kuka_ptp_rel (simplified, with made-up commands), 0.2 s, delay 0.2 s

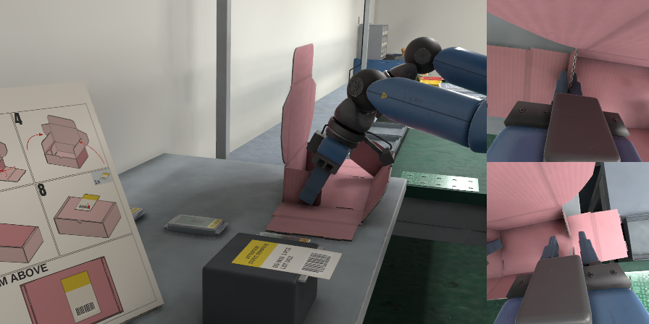R joints -7 -12 118 1 -66 -2, 497 -161 101, 64 10 -77, 15 -99 0, 42. L joints -25 0 97 -14 -76 33, 498 78 24, 43 5 -90, 13 -99 0, 7. Torso joints 739. Base. Camera 158 1086 358, 41 -87 -25, -90 -43 2

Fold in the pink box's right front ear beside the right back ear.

R: PTP_REL {A1 0.02, A2 -0.78, A3 -1.49, A4 0.04, A5 2.28, A6 -0.07}
L: GRIP(5.3)
